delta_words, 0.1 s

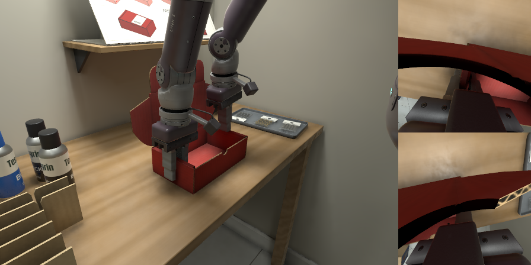R 77 267 635, 8 99 10, 65 -13 75, 0. L -50 317 479, -3 100 -3, 65 4 76, 24. Base. Camera 347, 1 41 91, 100 -2 0

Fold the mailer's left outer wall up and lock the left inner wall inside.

R right 1 down 9 near 1 tipnear 1 L left 3 down 5 near 4 tipnear 2 tipleft 2 close 10 B500500500
